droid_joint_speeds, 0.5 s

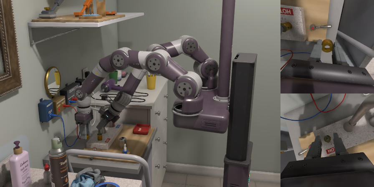R joints -35 41 49 59 -93 23 -56, 558 51 128, 63 -4 -78, -5 -100 1, 36. L joints 1 54 22 60 0 43 5, 568 196 132, 1 0 -100, -10 100 0, 31. Torso joints 828. Base. Camera -241 1446 782, 36 -89 -29, -93 -38 -1

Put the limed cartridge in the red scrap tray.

[0.01, 0.06, -0.07, -0.01, 0.05, 0.00, -0.07, 0.62, 0.01, 0.00, 0.00, 0.00, 0.01, 0.00, -0.02, 1.00, 0.000, 0.000, 0.000, 0.000]
